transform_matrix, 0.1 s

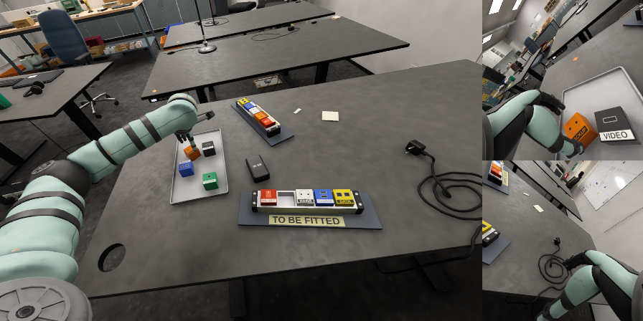R 515 -257 180, 0 0 -100, 100 0 0, 81, tips 13 -10 103, 18 89 104, 3 90 105. L 589 476 66, 0 0 -100, -38 -93 0, 60, tips 12 -3 105, 18 -76 106, 3 -75 106. Base. Camera 230 40 501, 57 37 -73, 42 -90 -13
right matrix: 0.000 1.000 -0.002 0.515 1.000 0.000 -0.001 -0.257 -0.001 -0.002 -1.000 0.180; gripper: 0.081; thumb: 0.013 -0.010 0.103; index: 0.018 0.089 0.104; middle: 0.003 0.090 0.105
left matrix: 0.925 -0.380 -0.003 0.589 -0.380 -0.925 0.004 0.476 -0.004 -0.002 -1.000 0.066; gripper: 0.060; thumb: 0.012 -0.003 0.105; index: 0.018 -0.076 0.106; middle: 0.003 -0.075 0.106
base: 0.000 0.000 0.000

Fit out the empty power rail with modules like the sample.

right matrix: 0.000 1.000 -0.002 0.516 1.000 0.000 -0.001 -0.257 -0.001 -0.002 -1.000 0.179
left matrix: 0.925 -0.380 -0.004 0.591 -0.380 -0.925 0.003 0.476 -0.005 -0.001 -1.000 0.050; gripper: 0.053; thumb: 0.012 -0.007 0.105; index: 0.018 -0.074 0.106; middle: 0.003 -0.070 0.105
